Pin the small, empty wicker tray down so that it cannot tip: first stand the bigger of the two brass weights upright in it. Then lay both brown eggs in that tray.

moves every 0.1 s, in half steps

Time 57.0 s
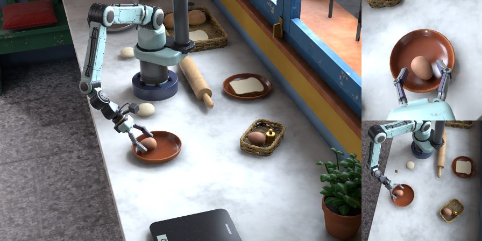C533 R462773642567573486480500402066e433679679

R504510500
hold
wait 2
R500500500500500500475
hold
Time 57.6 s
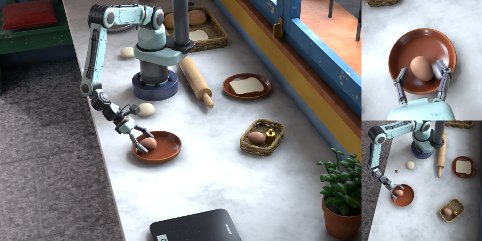C533 R463774642567573486480500402066e433680678

hold
hold
hold
hold
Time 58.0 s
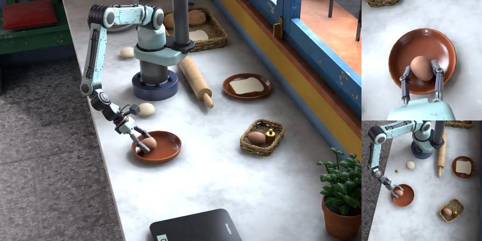C533 R463774642567573486480500402045e433680678

hold
R500500500500500500495
hold
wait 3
R500488500
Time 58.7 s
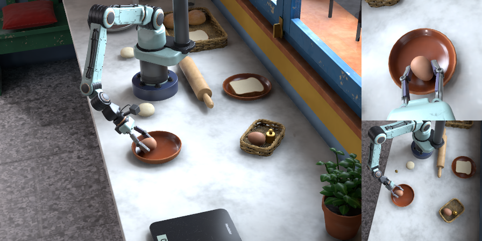C533 R463774642567573486480500402045e433680678

R502476501
R513452501500502500500
R528434505
R557424509500504500500
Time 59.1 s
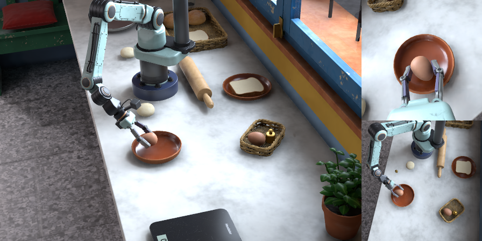C533 R464767642567573486479500402045e434675680

R585426514500504500500
R610436518501506498500
R621448521501506498500
R628460521501506498500
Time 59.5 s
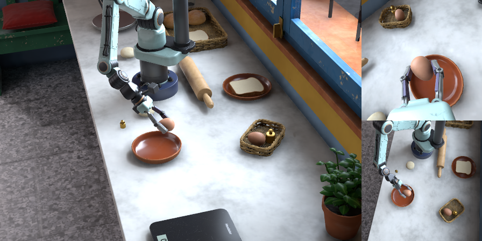C533 R480756644567573484476500403045e444663684

R630468522498506499500
R631474523498506499500
R631480523498508499500
R631484523500508500500
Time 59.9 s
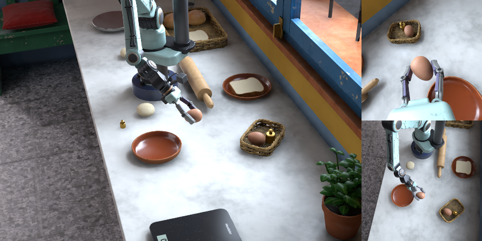C533 R502751648566572481473500404045e455657686

R633488524501508498500
R633492524501506498500e580494501
R633496524500506500500
R634502522498508499500
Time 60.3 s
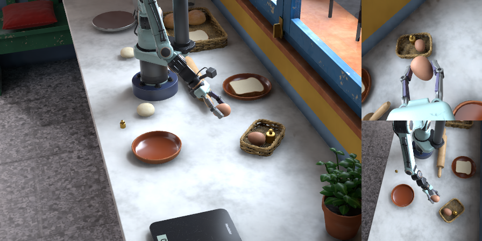C533 R525750652566572479469500405045e468656686

R632506521498508499500
R628514521499508497500
R617518521501506498500
R597528517500506500500
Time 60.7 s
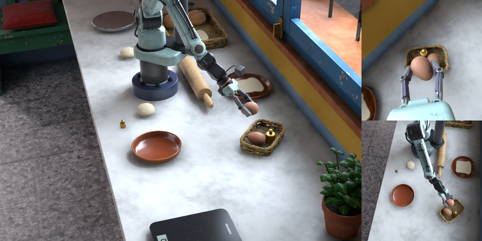C533 R546752655565572476465500406045e481659685

R573536513
R544538508
R520532504
R504520502
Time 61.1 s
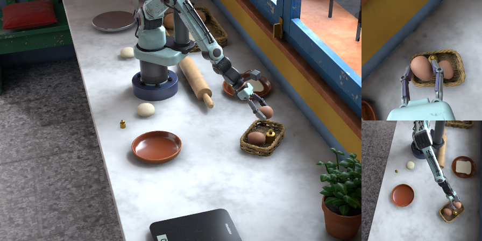C533 R556758657565572474463500407045e488665683

hold
hold
R500500500
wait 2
R500510500
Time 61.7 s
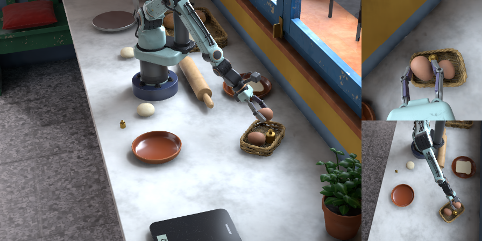C533 R556759657565572474463500407045e489666682

R500520500
R498538499
R498550499
R498556499
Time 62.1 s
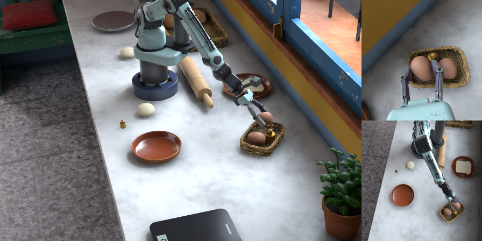C533 R556764657565572474463500407045e490670680

R500552500
R500542500
R500530500
R500518500
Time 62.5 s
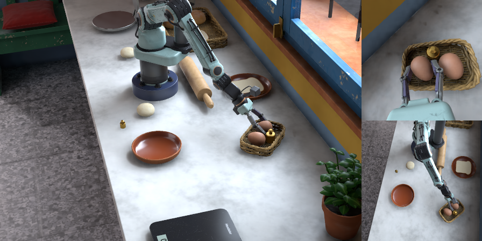C533 R556772657565572474463500407045e491677677

R500510500500500500510
R500504500500500500506
hold
hold
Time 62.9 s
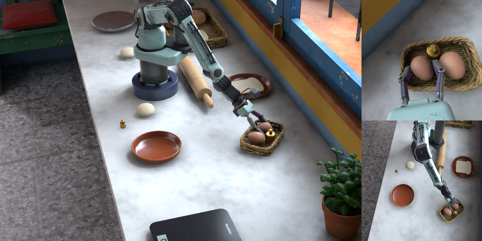C533 R556773657565572474463500407051e492678676

hold
hold
R500490500
R500480500
R497458501
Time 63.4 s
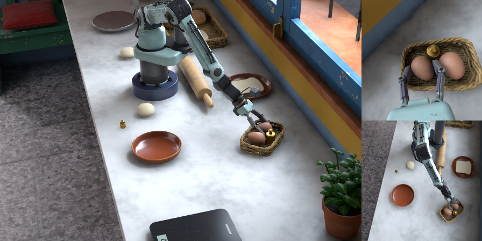C533 R556772657565572474463500407051e491677677

R495440502
R484420506e478428536
R471408512500500500540
R463408515500500500540
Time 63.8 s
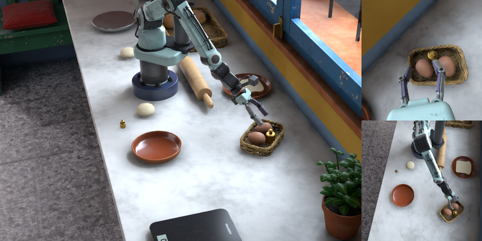C533 R554760658565572474463500407052e488666682

R458416517500500500540
R461430514
R466442514
R474456511
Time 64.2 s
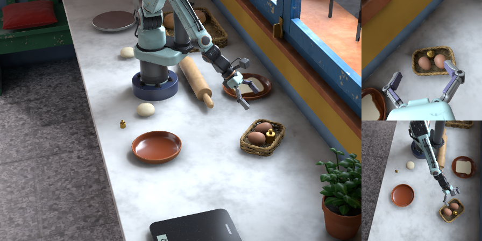C533 R547747660565572474463500407092e481655690

R480468507
R490482504
R495492502
hold
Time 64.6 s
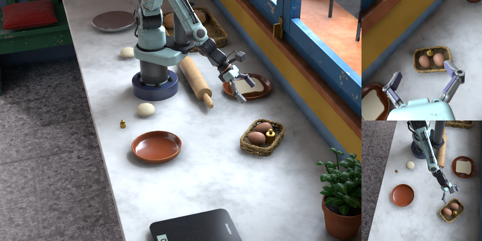C533 R545743661565572474463500407092e479651694

hold
hold
hold
hold
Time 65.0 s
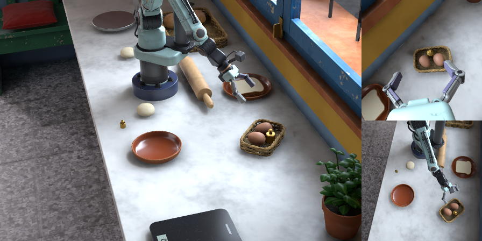C533 R544743661565572474463500407092e479651694

hold
hold
hold
hold
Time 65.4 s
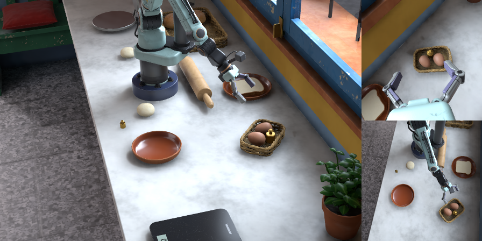C533 R544743661565572474463500407092e479651693

done
